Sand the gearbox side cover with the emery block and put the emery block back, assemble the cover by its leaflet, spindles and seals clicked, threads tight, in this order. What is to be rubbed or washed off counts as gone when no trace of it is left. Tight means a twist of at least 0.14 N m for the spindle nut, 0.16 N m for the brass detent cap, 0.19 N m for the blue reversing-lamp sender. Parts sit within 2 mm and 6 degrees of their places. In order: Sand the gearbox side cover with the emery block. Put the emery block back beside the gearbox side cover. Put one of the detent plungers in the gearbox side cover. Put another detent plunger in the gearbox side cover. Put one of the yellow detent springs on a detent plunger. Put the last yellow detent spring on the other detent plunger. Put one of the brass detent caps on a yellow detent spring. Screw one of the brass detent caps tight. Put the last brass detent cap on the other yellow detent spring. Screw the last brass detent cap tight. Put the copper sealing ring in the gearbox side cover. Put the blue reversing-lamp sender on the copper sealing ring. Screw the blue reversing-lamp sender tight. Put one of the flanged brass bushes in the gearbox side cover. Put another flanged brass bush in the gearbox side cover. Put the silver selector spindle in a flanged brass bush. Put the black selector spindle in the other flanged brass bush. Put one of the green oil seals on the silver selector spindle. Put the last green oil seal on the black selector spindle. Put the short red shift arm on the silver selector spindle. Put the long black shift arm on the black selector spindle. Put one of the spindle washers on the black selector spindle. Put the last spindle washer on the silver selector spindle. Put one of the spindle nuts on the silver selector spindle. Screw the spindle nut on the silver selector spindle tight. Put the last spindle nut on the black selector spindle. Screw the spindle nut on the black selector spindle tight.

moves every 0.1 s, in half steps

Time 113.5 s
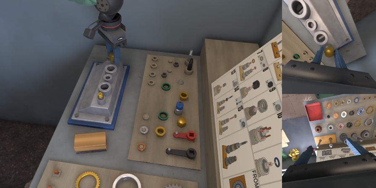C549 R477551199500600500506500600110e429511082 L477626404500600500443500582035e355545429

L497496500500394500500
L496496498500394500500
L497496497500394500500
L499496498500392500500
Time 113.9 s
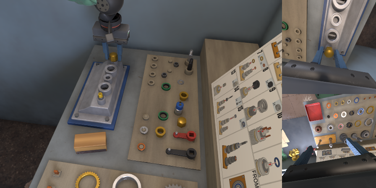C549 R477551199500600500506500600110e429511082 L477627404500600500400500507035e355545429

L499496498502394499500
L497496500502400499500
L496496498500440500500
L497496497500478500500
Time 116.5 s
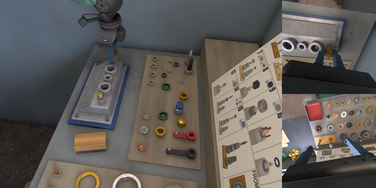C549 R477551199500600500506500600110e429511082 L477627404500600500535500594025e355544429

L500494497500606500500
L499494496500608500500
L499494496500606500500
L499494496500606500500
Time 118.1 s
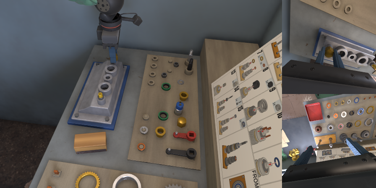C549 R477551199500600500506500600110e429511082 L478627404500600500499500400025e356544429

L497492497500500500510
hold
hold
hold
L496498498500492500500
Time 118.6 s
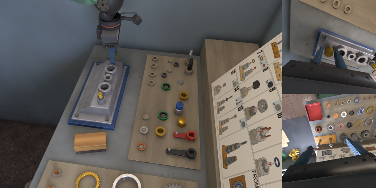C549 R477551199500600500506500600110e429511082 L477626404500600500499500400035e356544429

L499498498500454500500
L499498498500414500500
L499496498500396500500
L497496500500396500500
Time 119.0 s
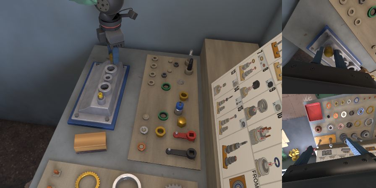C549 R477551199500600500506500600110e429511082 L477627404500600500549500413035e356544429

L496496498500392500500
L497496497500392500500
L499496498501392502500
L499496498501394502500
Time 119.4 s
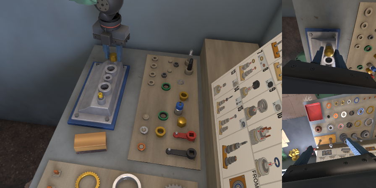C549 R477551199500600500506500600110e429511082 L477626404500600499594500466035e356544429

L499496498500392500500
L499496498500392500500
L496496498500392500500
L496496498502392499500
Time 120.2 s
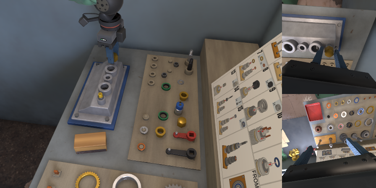C549 R477551199500600500506500600110e429511082 L477627404500600500521500598035e356544429

L497496497500392500500
L496496498500394500500
L497496500500392500500
L499496498500392500500
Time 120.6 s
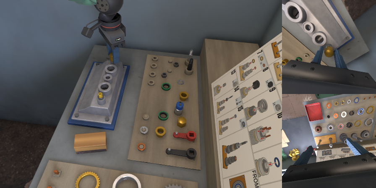C549 R477551199500600500506500600110e429511082 L477627404500600500443500582035e356544429

L499496498500394500500
L499496498500392500500
L499494498502394499500
L496496498502394499500
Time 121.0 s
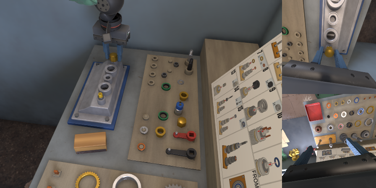C549 R477551199500600500506500600110e429511082 L478626404500600500401500516035e356544429

L496496498500394500500
L499496498500400500500
L499496498500438500500
hold
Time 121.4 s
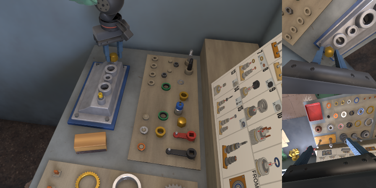C549 R477551199500600500506500600110e429511082 L477627404499600500412500452035e356544429

hold
L497496497502500499500
hold
hold
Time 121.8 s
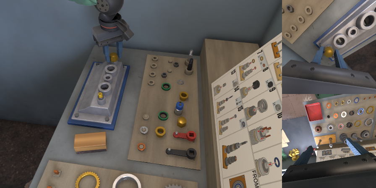C549 R477551199500600500506500600110e429511082 L477627404500600501413500451035e356544429

L497496500500500500465
hold
hold
hold
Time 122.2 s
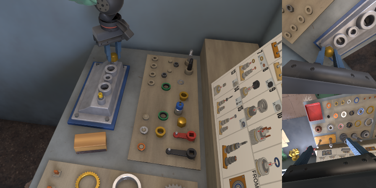C549 R477551199500600500506500600110e429511082 L477627404500600500413500451025e356544429

L499496498500508500500
L499496498500546500500
L499496498499584498500
L499496498500602500500
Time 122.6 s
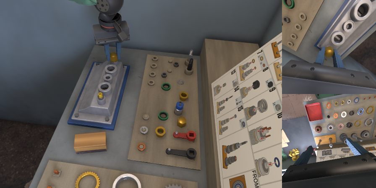C549 R477551199500600500506500600110e429511082 L477627404500600500402500481025e356544429

L499496498500608500500
L499496498500606500500
L499496498500606500500
L499496498500608500500
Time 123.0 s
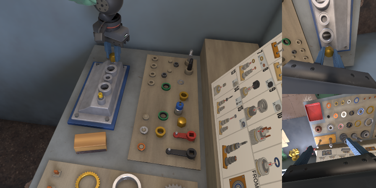C549 R477551199500600500506500600110e429511082 L477627404500600500413500549025e356543429

L499496498500608500500
L499494498500606500500
L499494498500608500500
L500494497500608500500
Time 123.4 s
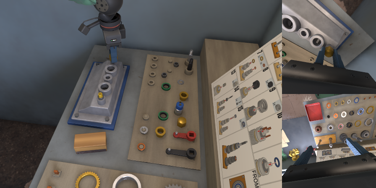C549 R477551199500600500506500600110e429511082 L477627404500600500475500597025e355543429

L500494497500608500500
L500494497500608500500
L499494496500606500500
L499494496500606500500
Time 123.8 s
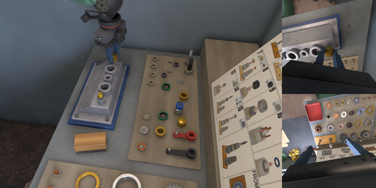C549 R477551199500600500506500600110e429511082 L477627404500600500553500585025e355543429

L499494496500606500500
L499494496500606500500
L499494496500608500500
L499494496500608500500
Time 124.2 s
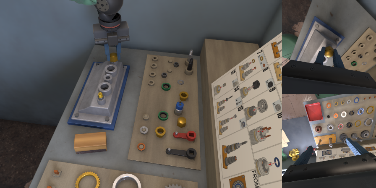C549 R477551199500600500506500600110e429512082 L477627404500600500599500511025e356543429

L499494496500606500500
L499494496500608500500
L499494496500608500500
L497494497500608500500
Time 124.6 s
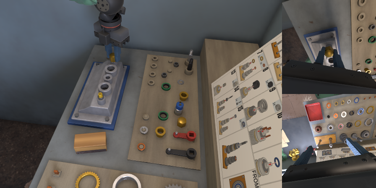C549 R477551199500600500506500600110e429512082 L477627404500600500577500436025e356543429

L497494497500608500500
L497494497500606500500
L497494497500602500500
L497494497500564500500
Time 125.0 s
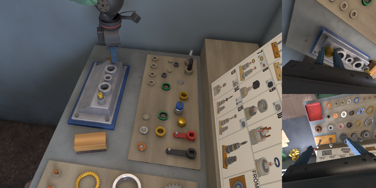C549 R477551199500600500506500600110e429511082 L477627404500600500508500400025e356543429

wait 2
L497494497500500500500
hold
L497494497500500500510
hold
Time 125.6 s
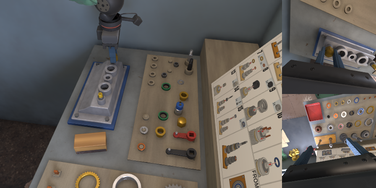C549 R477551199500600500506500600110e429511082 L477627404500600500499500400025e356543429

hold
hold
L499494498500492500500
L499496498500454500500
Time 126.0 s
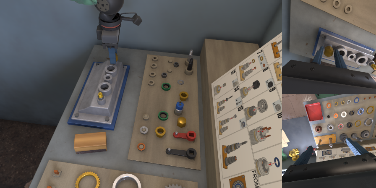C549 R477551199500600500506500600110e429511082 L477626404499600500500500400035e356543429

L497498500500416500500
L497496500500396500500
L499494498502394499500
L497496497502394499500
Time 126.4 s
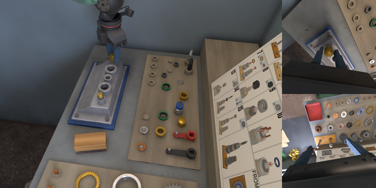C549 R477551199500600500506500600110e429511082 L478626404500600500566500425035e356543429

L496496498500394500500
L497496500500394500500
L499496498500392500500
L497498497500392500500
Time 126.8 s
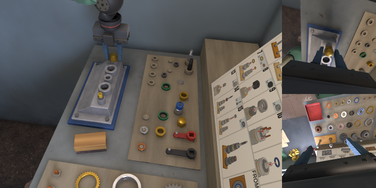C549 R477551199500600500506500600110e429511082 L478626404500600500600500496035e356543429

L496498498500394500500
L497496500500394500500
L499494498500394500500
L499494498500392500500
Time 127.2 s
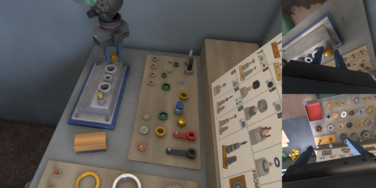C549 R477551199500600500506500600110e429511082 L477626404500600500572500569035e356543429

L499496498500394500500
L497496500500394500500
L496496498500394500500
L497496497500394500500
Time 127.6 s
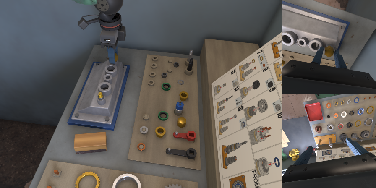C549 R477551199500600500506500600110e429511082 L477626404500600500501500600035e356542429

L499496498500394500500
L497496500500394500500
L497496500500392500500
L497496497500394500500
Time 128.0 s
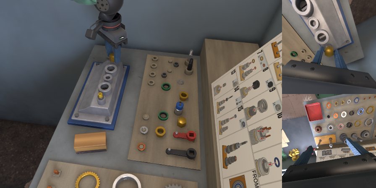C549 R477551199500600500506500600110e429511082 L477626404500600500428500570035e356543429

L497496497500394500500
L499496498500392500500
L497496500502394499500
L497496500502392499500
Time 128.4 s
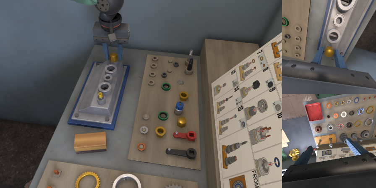C549 R477551199500600500506500600110e429511082 L477626404500600500400500507035e356543429

L497496497500398500500
L497496497500436500500
L499496498
hold
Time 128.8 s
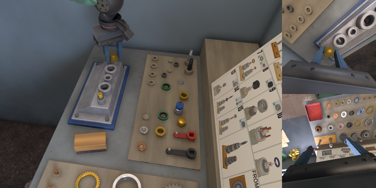C549 R477551199500600500506500600110e429511082 L477627404500600500413500451035e356543429

hold
L497496500500500500465
hold
hold
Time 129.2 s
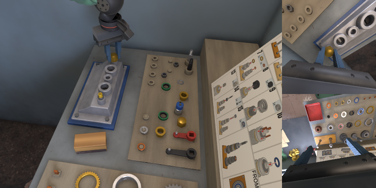C549 R477551199500600500506500600110e429511082 L477627404499600500413500451026e356543429

hold
L497496497500508500500
L497496497500544500500
L497496497499582498500
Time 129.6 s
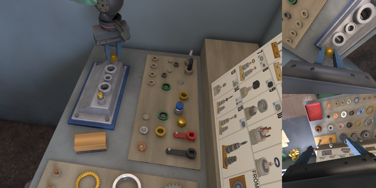C549 R477551199500600500506500600110e429511082 L477627404500600500404500471025e356543429

L499496498499598498500
L499496498500602500500
L499494498500602500500
L499494498499604498500
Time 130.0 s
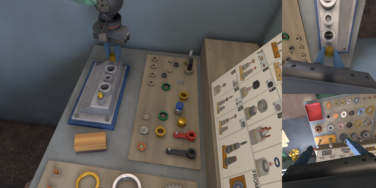C549 R477551199500600500506500600110e429511082 L477627404500600500407500538025e356543429

L499494498500600500500
L499494498500600500500
L499494498499602498500
L499494498500604500500
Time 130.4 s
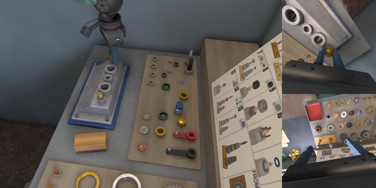C549 R477551199500600500506500600110e429511082 L477627404500600500468500595025e356542429

L499494498500604500500
L499494496500602500500
L499494496500600500500
L499494496500602500500
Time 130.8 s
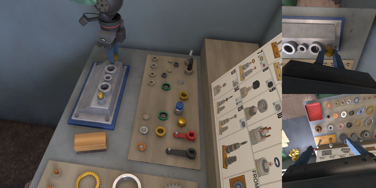C549 R477551199500600500506500600110e429511082 L477627404500600500543500590025e356542429

L497494497500604500500
L497494497500602500500
L497494497500604500500
L499494496500602500500
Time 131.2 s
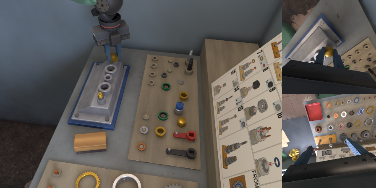C549 R477551199500600500506500600110e429512082 L477627404500600500594500535025e356542429

L499494496500604500500
L499494496500604500500
L497494497500604500500
L497494497500602500500
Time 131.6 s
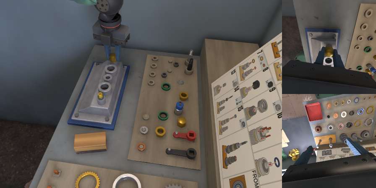C549 R477551199500600500506500600110e429512082 L477627404500600500591500458025e356542429

L497494497500602500500
L497494497500594500500
L497494497500562500500
L497494497500524500500
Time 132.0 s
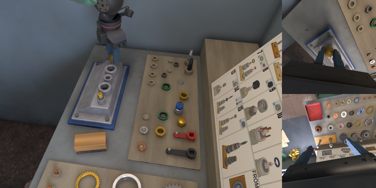C549 R477551199500600500506500600110e429511082 L477627404500600500557500418027e356542429

hold
hold
L500494497500504500510
L500494497500504500509
hold
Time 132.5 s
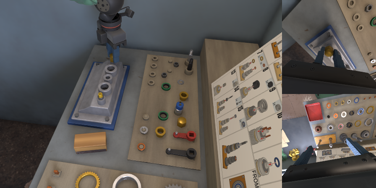C549 R477551199500600500506500600110e429511082 L477627404499600500556500417036e356543429

hold
hold
hold
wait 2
L496496498
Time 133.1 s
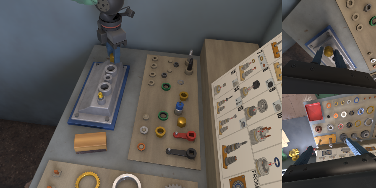C549 R477551199500600500506500600110e429511082 L478627404499600500555500417036e356543429

L494496500
hold
hold
hold
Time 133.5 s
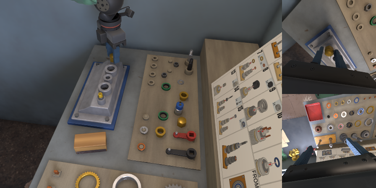C549 R477551199500600500506500600110e429511082 L477627404499600500556500417036e356542429

L499470498
L503444495500498500500
L522440476502490499500
L542456454500480500500
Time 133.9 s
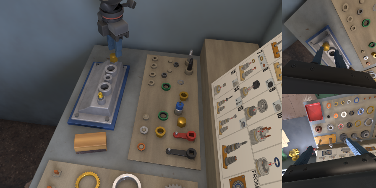C549 R476551199500600500506500600110e429511082 L481617401500600500560500420036e357543429

L561484436500472500500
L570510428500466500500
L576522423500464500500
L572522427500466500500
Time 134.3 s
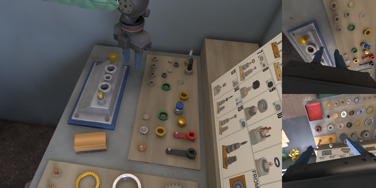C549 R477551199500600500506500600110e429511083 L495619388499600499576500435036e373567424

L570520425502466499500
L572520424502466499500
L573522423500466500500
L573522425500466500500
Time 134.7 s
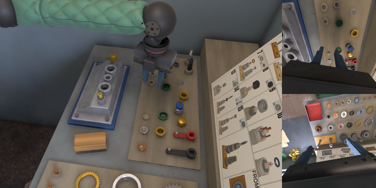C549 R477551199500600500506500600110e429511082 L513625370499600499591500459036e392585413

L572520427502466499500
L573522425502466499500
L570520428502466499500
L564518433500470500500
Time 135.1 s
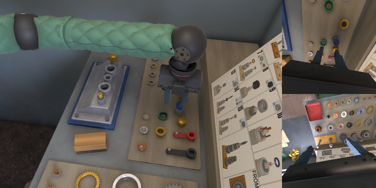C549 R477551199500600500506500600110e429511082 L529630355499600500599501484036e410596399

L545512451500478500500
L528506468502486499500
L510500487
hold
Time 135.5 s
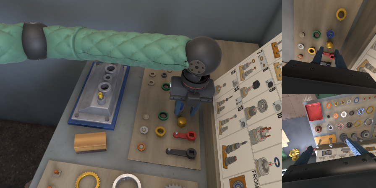C549 R477551199500600500506500600110e429511083 L535632349499600500600501493036e418599392

hold
L499496498
hold
hold
